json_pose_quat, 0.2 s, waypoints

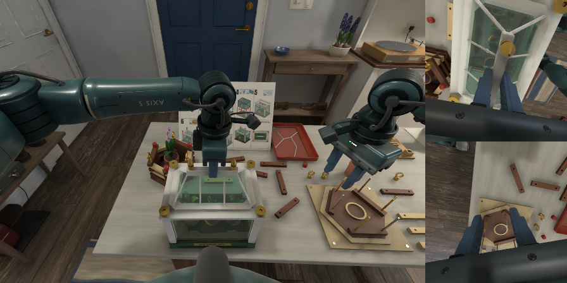R 396 -288 280, -1 0 -100, 92 38 -1, 40. L 429 -1 262, -2 2 -100, -100 -1 2, 14. Base. Head 0 42. Camera 113 0 638, 74 0 -67, 0 -100 0
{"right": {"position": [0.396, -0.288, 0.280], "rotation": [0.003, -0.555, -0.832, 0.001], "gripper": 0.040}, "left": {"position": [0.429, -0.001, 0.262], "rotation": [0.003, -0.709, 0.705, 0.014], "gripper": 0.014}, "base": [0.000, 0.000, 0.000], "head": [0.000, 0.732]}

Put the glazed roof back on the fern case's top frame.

{"right": {"position": [0.395, -0.288, 0.280]}, "left": {"position": [0.429, -0.001, 0.258], "gripper": 0.009}, "head": [0.001, 0.732]}
